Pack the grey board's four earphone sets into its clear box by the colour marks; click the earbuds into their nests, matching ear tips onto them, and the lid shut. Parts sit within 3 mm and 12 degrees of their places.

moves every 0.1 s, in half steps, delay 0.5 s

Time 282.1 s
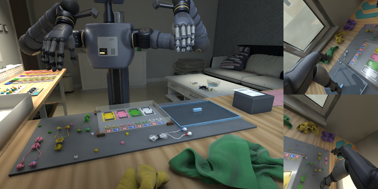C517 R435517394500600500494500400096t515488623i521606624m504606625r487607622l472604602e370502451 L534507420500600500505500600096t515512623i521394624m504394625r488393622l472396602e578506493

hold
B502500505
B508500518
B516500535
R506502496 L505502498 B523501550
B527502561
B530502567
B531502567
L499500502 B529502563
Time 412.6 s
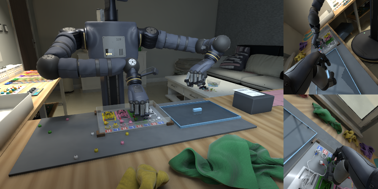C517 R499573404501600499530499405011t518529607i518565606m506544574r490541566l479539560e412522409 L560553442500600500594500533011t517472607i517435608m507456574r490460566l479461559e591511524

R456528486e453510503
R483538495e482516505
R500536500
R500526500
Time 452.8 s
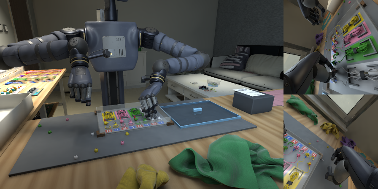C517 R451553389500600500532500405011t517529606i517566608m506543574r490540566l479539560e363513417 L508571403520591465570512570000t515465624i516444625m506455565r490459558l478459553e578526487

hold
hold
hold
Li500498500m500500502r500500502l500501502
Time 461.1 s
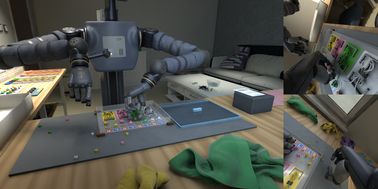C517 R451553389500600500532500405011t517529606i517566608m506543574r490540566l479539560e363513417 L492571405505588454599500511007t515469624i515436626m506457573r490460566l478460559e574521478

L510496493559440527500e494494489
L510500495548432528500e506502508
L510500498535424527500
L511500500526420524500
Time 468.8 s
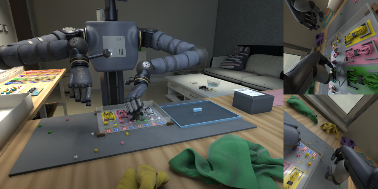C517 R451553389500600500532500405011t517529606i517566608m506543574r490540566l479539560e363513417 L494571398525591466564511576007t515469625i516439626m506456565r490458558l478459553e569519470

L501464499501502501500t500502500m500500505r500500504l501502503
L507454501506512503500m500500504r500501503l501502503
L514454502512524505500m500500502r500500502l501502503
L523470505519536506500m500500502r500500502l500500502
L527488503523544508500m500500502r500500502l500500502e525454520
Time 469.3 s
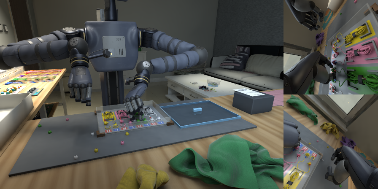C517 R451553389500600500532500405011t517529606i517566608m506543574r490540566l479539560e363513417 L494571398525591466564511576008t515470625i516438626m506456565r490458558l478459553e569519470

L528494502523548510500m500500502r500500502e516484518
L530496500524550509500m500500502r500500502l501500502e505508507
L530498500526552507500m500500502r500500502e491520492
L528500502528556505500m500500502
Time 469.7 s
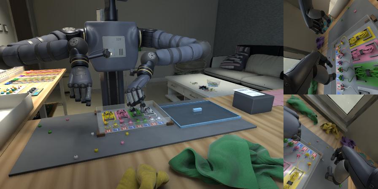C517 R451553389500600500532500405011t517529606i517566608m506543574r490540566l479539560e363513417 L496562399519593468573508568011t515472625i515435626m506457570r490459562l479462557e572512471

L528500502531564502500r500501501
L530500503535570500500
L524500503531560499500
L517498502521542498500
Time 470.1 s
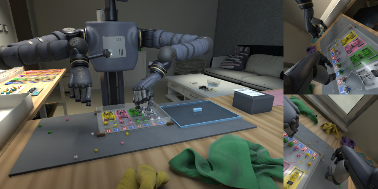C517 R452553389500600500532500405011t517529606i517566608m506543574r490540566l479539560e363513417 L502561400505598481592503540011t515472625i515435626m507457572r490459565l479462559e576507475

L509498502511522497500
hold
L501502501
hold
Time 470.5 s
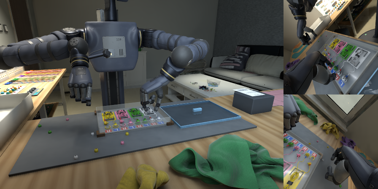C517 R452553389500600500532500405011t517529606i517566608m506543574r490540566l479539560e363513417 L508561401499600504600501494011t515472625i515435626m507457574r490460566l479461560e568510466

hold
hold
hold
L496512502500490500500
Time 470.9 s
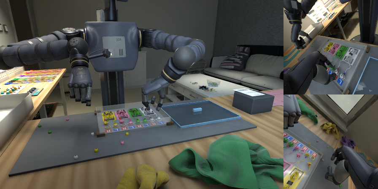C517 R452553389500600500532500405011t517529606i517566608m506543574r490540566l479539560e363513417 L509561402502599511598500480011t515472625i515435626m507457574r490460566l479461560e561510460

L493526502500480500500e512508511
L496536502500484500500e509510511
L497536500
L500536500
L500532500
L500518500
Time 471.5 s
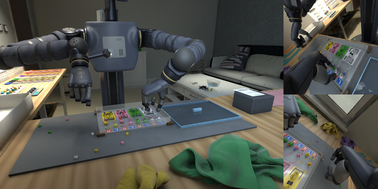C517 R451553389500600500532500405011t517529606i517566608m506543574r490540566l479539560e363513417 L509563402501599511599500485011t515472625i515435626m507457574r490460566l479461560e562510461

hold
Lt499499500
hold
hold
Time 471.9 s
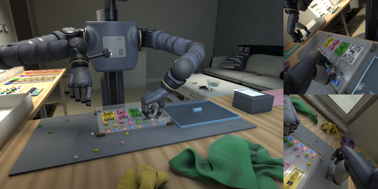C517 R451553389500600500532500405011t517529606i517566608m506543574r490540566l479539560e363513417 L509570402501599511600500490011t515472625i515435626m507457574r490460566l479461560e562513462

hold
Lt500494500i501507500
hold
Li501507500
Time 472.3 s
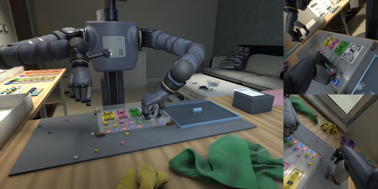C517 R451553389500600500532500405011t517529606i517566608m506543574r490540566l479539560e363513417 L509571402501599511600500490011t515472625i515435626m507457574r490460566l479461560e562514462

Lt499493499i500502499
Lt499494499i500502499
Lt499494499
Lt501497499i501505499
Lt501494498i501509498m500500498r500499498l500499498
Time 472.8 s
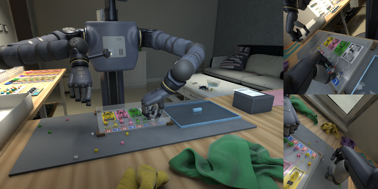C517 R451553389500600500532500405011t517529606i517566608m506543574r490540566l479539560e363513417 L509571402501599510600500490006t516469625i516440626m507457574r490460566l479461560e562514462

Lm500500497r500500497l500500497
Lt500493498m500500497r500500497
Lm500500497r500500497l501500497
hold
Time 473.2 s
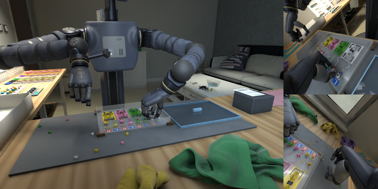C517 R451553389500600500532500405011t517529606i517566608m506543574r490540566l479539560e363513417 L509571402501599511600500490002t515466625i516441626m507457574r490460566l479461560e562514462

Lm500500497r500500497l501499498
hold
L501502501m500500497r500499498l500499498
L501498501497502500500
L502494504489506503500
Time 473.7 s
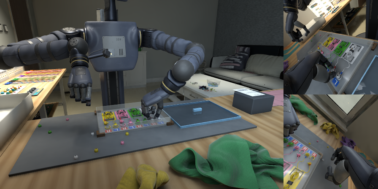C517 R451553389500600500532500405011t517529606i517566608m506543574r490540566l479539560e363513417 L508571402501599511600500490001t515466624i516443626m507457570r490460562l479461556e562514462

L503490506479512511500t501493498m500499499r500499499l500499499
L503492508468520517500
L502494510464524518500t501494498
L500498508469522515500
L502500504479514511500
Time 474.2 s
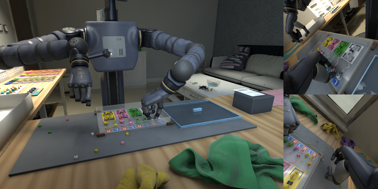C517 R451553389500600500532500405011t517529606i517566608m506543574r490540566l479539560e363513417 L508571402500600509599500489001t515466624i516443626m507456566r490459559l479460553e562514462

hold
L500500500499502501500
hold
hold
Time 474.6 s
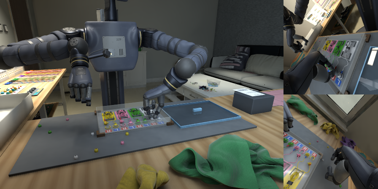C517 R452553389500600500532500405011t517529606i517566608m506543574r490540566l479539560e363513417 L508569402489599487596507474000t515462623i516446625m507456566r490458558l479459553e568517469

hold
hold
hold
hold
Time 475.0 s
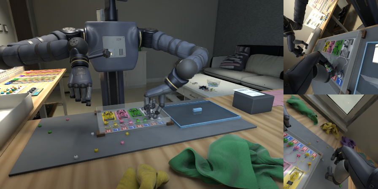C517 R451553389500600500532500405011t517529606i517566608m506543574r490540566l479539560e363513417 L508569403485597481595509469000t516462623i516446625m507456566r490458558l479459553e570519471

L499502501
hold
L500502500
hold
hold
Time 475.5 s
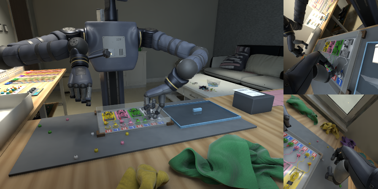C517 R451553389500600500532500405011t517529606i517566608m506543574r490540566l479539560e363513417 L508569403485597481595509469000t516462623i516446625m507456566r490458558l479459553e570519471

Lt501497500i501503499
Lt500499500i500501500
Lt500501500i500499500
Lt500502500i500498500
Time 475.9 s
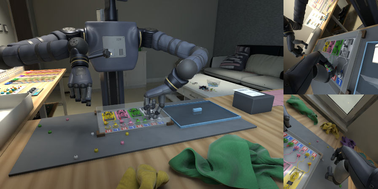C517 R452553389500600500532500405011t517529606i517566608m506543574r490540566l479539560e363513417 L508570403485597481595509469000t515462623i516446625m507456566r490458558l479459553e570519471

Lt500503500i499497500
Lt500503500i499497500
Li499496500m500500501r500500501l500500501
Li500496500m500500502r500500503l500502503
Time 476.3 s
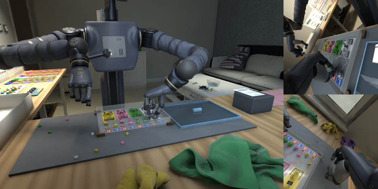C517 R452553389500600500532500405011t517529606i517566608m506543574r490540566l479539560e363513417 L508570403485597481595509469000t515463624i516445625m507456566r490458558l479459553e570519471

Lt500501500m500499504r500500504
Li500498500m499501506l500501502
Ll500500502
Lm500501504r499500502
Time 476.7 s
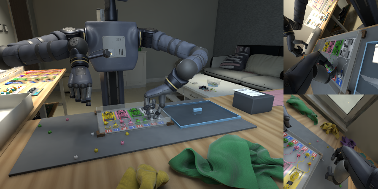C517 R451553389500600500532500405011t517529606i517566608m506543574r490540566l479539560e363513417 L508570403485597481595509469002t515466624i516443625m507455566r490458558l479459553e570519471

Lt500501500m500500502l500500502
Lr500500502
Lm500500501l500500502
R497500500 L500496500t500503500i499496500r500501501
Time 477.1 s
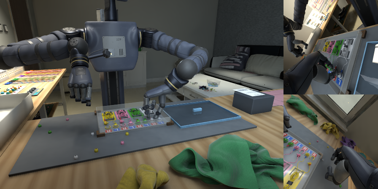C517 R451553389500600500532500405011t517529606i517566608m506543574r490540566l479539560e363513417 L508570403485597481595509469005t515467624i516439625m506456571r490458562l478461556e570519471

R480500495 L500482500r500501501l501500501
R460500487 L499466501500498500500l501500501e507478498
R434498480 L492458500501484501500i500499500r500501501
R420500475 L481460497503466500500
R431500480 L469476496506444500500
R454500485 L462490494508426500500
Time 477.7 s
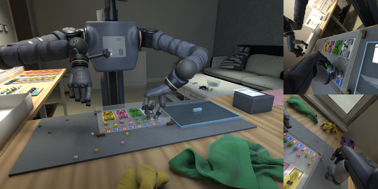C517 R451553389500600500532500405011t517529606i517566608m506543574r490540566l479539560e362513417 L508569403485597482595509469007t515469624i515437625m506456574r490459565l478461559e570519471

R477500492 L460498493510422501500e515472511
L460500493510426501500
L457500493509430502500
L454500493512434505500e482512481
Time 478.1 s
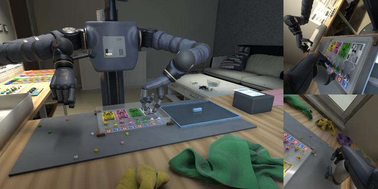C517 R437553384500600500531500405011t517529606i517566608m506543574r490540566l479539560e351511424 L506561402488597481599509486010t515471624i515435625m506456574r490460566l479461560e572515473

R500500500 L451498491516434506500e469544474
L444500487522430512500
L438498484522430515500
L447498487520446513500
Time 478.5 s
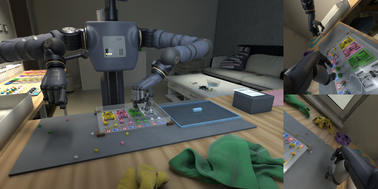C517 R432553383500600500532500405011t517529606i517566608m506543574r490540566l479539560e346509428 L498561401498599485591508541010t515471624i515435625m506456574r490460566l479461560e575509474

L463500493515464511500
L483502498507482507500
L497500500501494501500
hold
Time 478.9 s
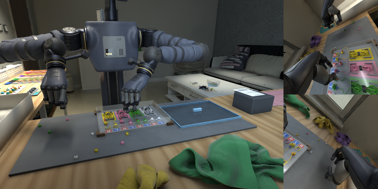C517 R433553383500600500532500405011t517529606i517566608m506543574r490540566l479539560e346509428 L486561399496600497560504580010t515471624i515435625m506456574r490460566l479461560e569514469

hold
hold
L500500500
hold
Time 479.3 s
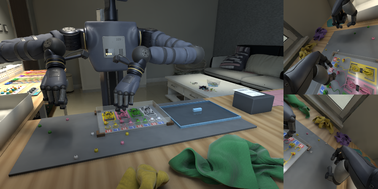C517 R432553383500600500532500405011t517529606i517566608m506543574r490540566l479539560e346509428 L480561398490599504540500592010t515471624i515435625m506456574r490460566l479461560e562517463

hold
L494516500
L490530502
L492538503
L497536503
L501534501
L501530501
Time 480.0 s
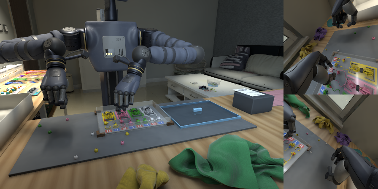C517 R432553383500600500532500405011t517529606i517566608m506543574r490540566l479539560e346509428 L480561398490599504540500592010t515471624i515435625m506456574r490460566l479461560e562517463

L500518500
L500506500
hold
Lt500501501
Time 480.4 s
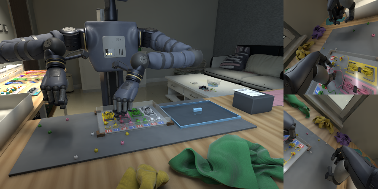C517 R432553383500600500532500405011t517529606i517566608m506543574r490540566l479539560e346509428 L478568398490599504540500592010t515471624i515435625m506456574r490460566l479461560e560521463

Lt500498501i500503501
Lt500496500
Lt500495500i500505500
Lt500495500i501507500
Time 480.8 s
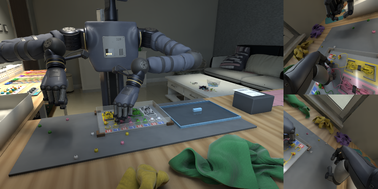C517 R432553383500600500532500405011t517529606i517566608m506543574r490540566l479539560e346509428 L478572398490599504540500592010t515471624i515436625m506456574r490460566l479461560e560523464

Lt500496500i501507500
Lt500499499i500502499
L500500500t501495498i501506497m500500499r500500499l500500499
Lt501493498i501507497m500500497r500500497l500500497
hold
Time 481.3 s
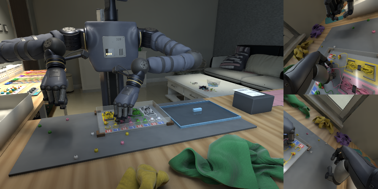C517 R432553383500600500532500405011t517529606i517566608m506543574r490540566l479539560e346509428 L478572398490599504540500592005t515468624i515439626m506456574r490460566l479461560e560523464

Lt500493498m500500497r500500497
Lm500500497r500500497l501499498
Lm500500497l501499498
Lm500500497r500500497l500499498
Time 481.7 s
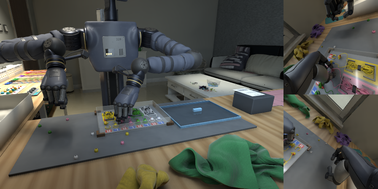C517 R432553383500600500532500405011t517529606i517566608m506543574r490540566l479539560e346509428 L478572398490599504540500592003t515467624i516442626m506456574r490460566l479461560e560523464

hold
L500498500m500500497r500499498l500500498
L500494500499502499500
L497488503494512489500
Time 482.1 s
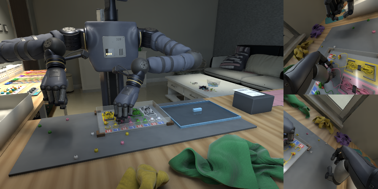C517 R432553383500600500532500405011t517529606i517566608m506543574r490540566l479539560e346509428 L478572398490599504540500592002t515466624i516442626m506456571r490460562l479460556e560523464

L495486506486524476500
L490490507474540460500e491464478
L489496512465552452500
L489500515461552453500
L494506516464544462500
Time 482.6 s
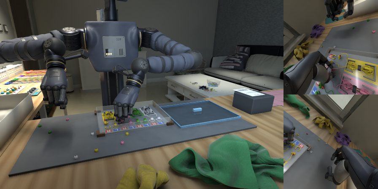C517 R432553383500600500532500405011t517529606i517566608m506543574r490540566l479539560e346509428 L478571398491599504541500591002t515466624i516442626m507456566r490459559l478460553e560523463

L496514510475530477500
L499518504488514489500
L500514500497504497500
L500504500
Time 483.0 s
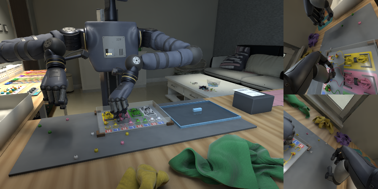C517 R432553383500600500532500405011t517529606i517566608m506543574r490540566l479539560e346509428 L478569399515598486564501577002t515466624i516442626m507456566r490459559l479460553e558517460

hold
hold
L500500500500500500500t501495499i501505499r500499499
Lt500498500i500502500r500499500
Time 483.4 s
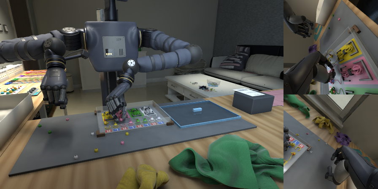C517 R432553383500600500532500405011t517529606i517566608m506543574r490540566l479539560e346509428 L477572400528589463580500560002t515466624i516442626m507456566r490459559l479460553e558517459

Lt500501500i500499500r500501500
Lt500502500i500498500r500501500
Lt500503500i500497500
hold
Lt500501500
Lt500499500i499498500
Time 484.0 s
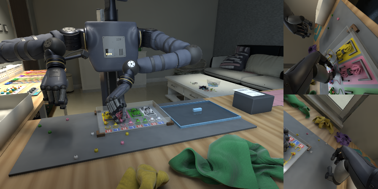C517 R432553383500600500532500405011t517529606i517566608m506543574r490540566l479539560e346509428 L477572400528588462580500560003t515467624i516442626m507456566r490458558l479460553e558517459

hold
hold
Li500498500m500500502r500500502l500500502
Li500499500
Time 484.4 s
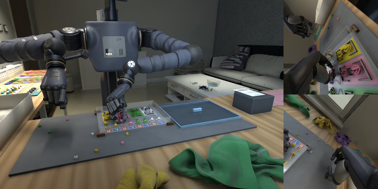C517 R432553383500600500532500405011t517529606i517566608m506543574r490540566l479539560e346509428 L477572400528588462580500560006t515469625i516440626m507456566r490459558l479460553e558517459

L500496500t500502500i500497500m500500502
L500482500r500500501l500501501
L501464499m500500502r500500502l500500501
L501450499506494505500t500501500m500501503r500500503l500500502
